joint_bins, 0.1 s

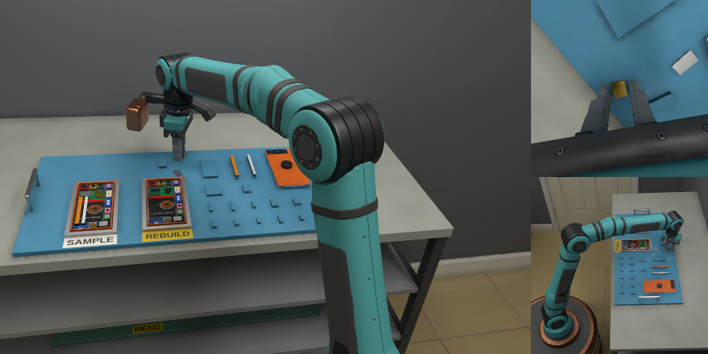R joints -27 17 87 0 75 -48, 743 341 25, 0 0 -100, -96 26 0, 25. Camera -384 334 710, 82 -17 -55, -15 -99 8

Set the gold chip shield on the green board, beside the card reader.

128 128 128 128 128 128 35
